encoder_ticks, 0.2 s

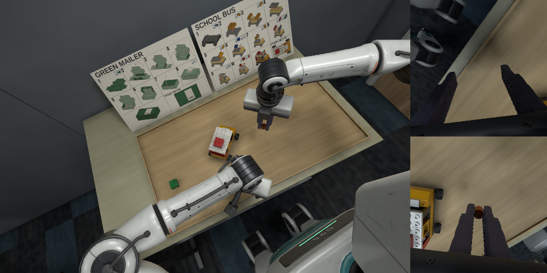R joints 114 28 -104 92 -68 87 112, 469 -115 151, -1 0 -100, -78 -63 1, 14. L joints 118 23 -108 121 110 -72 39, 329 60 94, 0 0 -100, 78 63 0, 73. Torso joints 281. Base. Camera 240 125 811, 42 -7 -90, -50 -85 -17
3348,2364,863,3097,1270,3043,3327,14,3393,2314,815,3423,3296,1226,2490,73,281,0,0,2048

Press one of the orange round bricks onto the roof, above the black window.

3336,2263,878,2970,1280,3059,3306,0,3393,2315,815,3423,3296,1227,2489,73,281,0,0,2048
